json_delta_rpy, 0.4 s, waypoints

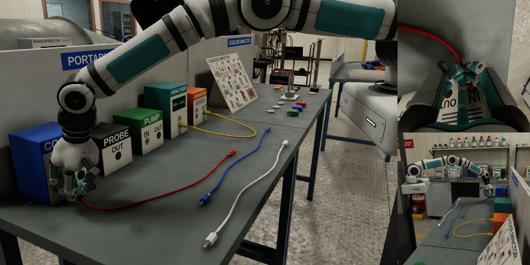R 805 168 43, 21 -9 -97, 97 -8 22, 5, tips 0 -13 145, 13 -8 146, 7 6 143, -7 3 142, -4 -6 141. Base. Camera 403 775 419, 16 -93 -32, -99 -17 0

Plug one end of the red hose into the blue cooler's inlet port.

{"arm": {"position": {"x": -3.7, "y": 0.9, "z": 2.2}, "rotation": {"roll": 0.0, "pitch": -0.5, "yaw": -0.1}, "grip": 0.15, "thumb": {"thumb_x": 0.0, "thumb_y": 25.6, "thumb_z": -19.2}, "index": {"index_x": -36.1, "index_y": 15.2, "index_z": -33.6}, "middle": {"middle_x": -20.7, "middle_y": -25.0, "middle_z": -28.3}, "ring": {"ring_x": 20.8, "ring_y": -21.7, "ring_z": -27.7}, "little": {"little_x": 25.7, "little_y": 13.2, "little_z": -26.0}}, "base": {"forward": 0.3, "left": -0.1, "turn_left": 0.0}}
